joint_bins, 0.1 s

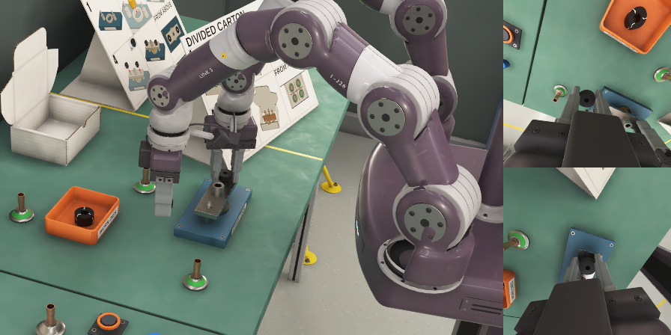R joints -3 18 36 101 -2 24 74, 405 -176 66, 0 -1 -100, -94 -35 0, 29. L joints -21 34 21 79 -1 46 31, 487 22 111, 0 1 -100, 15 -99 -1, 28. Torso joints 703. Base. Camera 275 1214 948, 5 -85 -52, -98 -13 12

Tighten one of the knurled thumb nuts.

128 128 129 128 130 127 170 0 128 128 128 128 128 128 128 51 128 128 128 128
